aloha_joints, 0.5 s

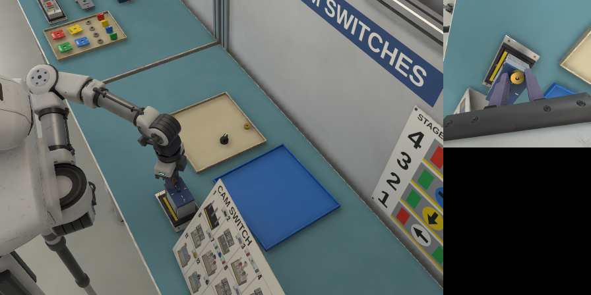R joints -92 108 76 141 -112 -84 -13, 519 89 98, 0 0 -100, 60 80 0, 28. Torso joints 644. Base. Camera 402 -658 1153, 22 60 -77, 94 -34 0
[-1.614, 1.886, 1.331, 2.458, -1.952, -1.471, -0.219, 0.25, 0.644, 0.000, 0.000, 0.000]

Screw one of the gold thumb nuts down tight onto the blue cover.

[-1.613, 1.890, 1.333, 2.455, -1.953, -1.470, -1.335, 0.25, 0.643, 0.000, 0.000, 0.000]
